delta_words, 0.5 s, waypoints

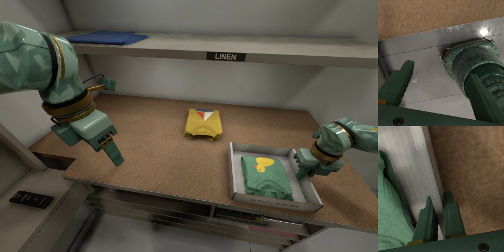R 411 482 288, 0 100 0, 99 0 -15, 9. L -192 270 222, 7 100 5, 84 -3 -54, 69. Base. Head 6 40. Camera 516, 0 65 76, 100 0 0

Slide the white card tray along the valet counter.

R right 14 down 1 near 3 tipaway 0 close 3 L right 0 B500500500
